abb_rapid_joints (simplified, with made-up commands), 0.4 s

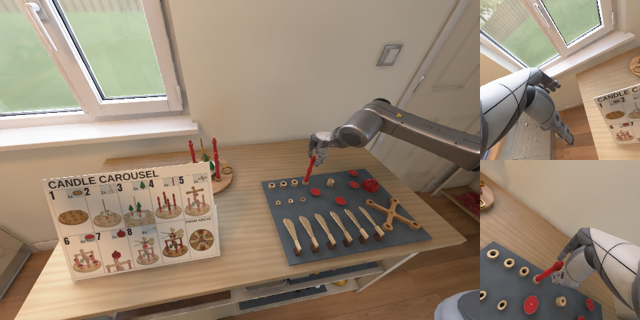R joints 39 78 -36 104 -118 60 -143, 618 -378 928, 4 0 -100, 100 0 4, 17, tips 15 27 134, 17 74 135, 7 47 80, -11 44 71. L joints 61 123 -37 130 100 -70 51, 455 480 1227, 0 -1 -100, -97 -26 0, 104, tips 9 10 133, 25 -112 135, 6 -113 135, -11 -113 131. Torso joints 682. Base. Camera 137 -14 1389, 74 -12 -66, -16 -99 0
T_ROB_R: MoveAbsJ [39.4,78.5,-35.8,103.8,-117.8,59.7,-142.8], v10, fine, tool0;
T_ROB_R: g_MoveTo 17.1;
T_ROB_R: Set_thumb [14.7,27.3,134.3];
T_ROB_R: Set_index [16.5,73.9,135.2];
T_ROB_R: Set_middle [7.0,47.4,80.0];
T_ROB_R: Set_ring [-10.6,43.8,71.0];
T_ROB_L: MoveAbsJ [61.4,123.2,-36.9,129.5,99.5,-70.3,51.4], v10, fine, tool0;
T_ROB_L: g_MoveTo 103.7;
T_ROB_L: Set_thumb [8.8,10.0,133.1];
T_ROB_L: Set_index [24.9,-112.4,134.8];
T_ROB_L: Set_middle [6.5,-112.6,135.3];
T_ROB_L: Set_ring [-11.3,-113.2,131.3];
Set_torso [682.2];
Set_base [0.0,0.0,0.0];

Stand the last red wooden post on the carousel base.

T_ROB_R: g_MoveTo 9.3;
T_ROB_R: Set_thumb [15.7,33.3,134.3];
T_ROB_R: Set_index [16.5,70.4,135.2];
T_ROB_R: Set_middle [6.9,46.5,79.3];
T_ROB_R: Set_ring [-10.6,43.8,71.1];
Set_base [-0.2,0.0,0.0];
